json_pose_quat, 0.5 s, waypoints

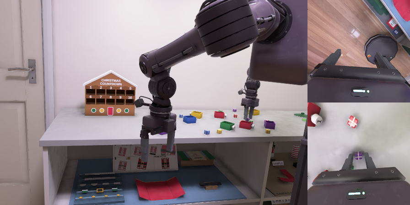R 334 -546 24, 0 0 -100, -29 -96 0, 36. L 271 387 72, 0 0 -100, 0 -100 0, 110. Base. Camera -180 930 372, 65 -73 -20, -74 -67 6
{"right": {"position": [0.334, -0.546, 0.024], "rotation": [0.002, -0.989, 0.145, -0.001], "gripper": 0.036}, "left": {"position": [0.271, 0.387, 0.072], "rotation": [0.000, 1.000, 0.000, -0.001], "gripper": 0.110}, "base": [0.000, 0.000, 0.000]}

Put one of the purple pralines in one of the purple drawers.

{"right": {"position": [0.334, -0.547, 0.018], "rotation": [0.001, -0.989, 0.145, 0.001], "gripper": 0.017}, "left": {"position": [0.270, 0.387, 0.072]}}
